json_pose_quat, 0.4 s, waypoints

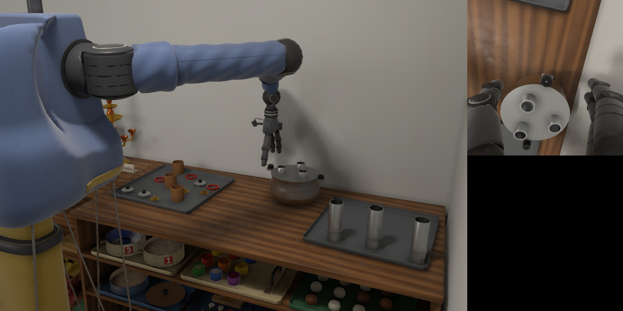R 925 -341 175, 1 0 -100, 99 10 1, 152, tips 0 -92 177, 15 91 178, -15 91 178. Base. Camera -838 -1066 823, 84 43 -32, 46 -89 -1
{"arm": {"position": [0.925, -0.341, 0.175], "rotation": [0.002, 0.669, 0.743, 0.005], "gripper": 0.152, "thumb": [0.000, -0.092, 0.177], "index": [0.015, 0.091, 0.178], "middle": [-0.015, 0.091, 0.178]}, "base": [0.000, 0.000, 0.000]}

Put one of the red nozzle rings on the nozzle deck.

{"arm": {"position": [0.921, -0.329, 0.190], "rotation": [0.004, 0.666, 0.746, 0.002], "gripper": 0.132, "thumb": [0.000, -0.077, 0.176], "index": [0.015, 0.075, 0.178], "middle": [-0.015, 0.074, 0.178]}}
